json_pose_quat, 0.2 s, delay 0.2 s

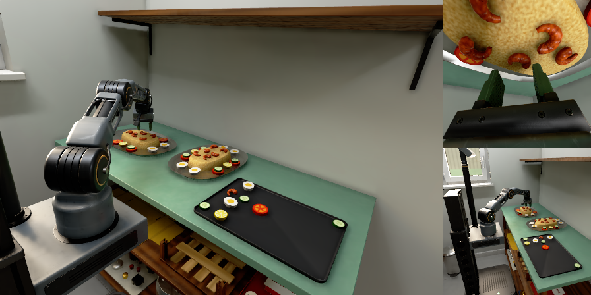R 594 423 82, 24 23 -94, -69 72 0, 48. Base. Camera -196 -584 495, 78 51 -38, 57 -82 8
{"arm": {"position": [0.594, 0.423, 0.082], "rotation": [0.157, -0.367, 0.915, 0.061], "gripper": 0.048}, "base": [0.000, 0.000, 0.000]}

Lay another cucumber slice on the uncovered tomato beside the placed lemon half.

{"arm": {"position": [0.588, 0.319, 0.094], "rotation": [0.122, -0.412, 0.901, 0.055], "gripper": 0.042}}
